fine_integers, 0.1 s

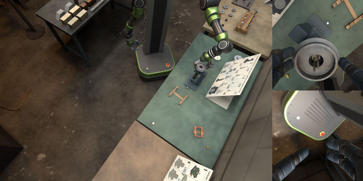R 100 -253 645, -4 54 -84, -72 57 40, 29, tips 0 -24 145, 12 23 147, -12 23 146. L 645 135 990, 1 -2 -100, -12 -99 2, 71, tips 0 43 145, 12 -45 146, -12 -45 146. Base. Camera 1198 -442 2042, -40 6 -92, 18 98 -2
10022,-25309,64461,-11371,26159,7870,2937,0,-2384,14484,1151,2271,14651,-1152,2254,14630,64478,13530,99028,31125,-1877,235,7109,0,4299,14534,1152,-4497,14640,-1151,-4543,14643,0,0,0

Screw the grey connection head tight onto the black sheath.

10021,-25309,64461,-11373,26164,7860,2889,0,-2388,14480,1151,2278,14647,-1151,2261,14625,64201,13503,99171,29723,-9445,-18,5591,0,3942,14532,1152,-4149,14640,-1151,-4146,14642,-6,15,2
